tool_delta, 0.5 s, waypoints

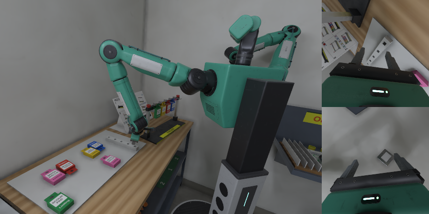R 612 56 1164, 69 57 44, -67 74 9, 110. L -125 507 858, -18 78 60, -9 59 -80, 64. Base. Camera 608, 3 31 95, 100 -9 0

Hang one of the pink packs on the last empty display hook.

R500500500500500500500 L406625477450495550500 B500500500
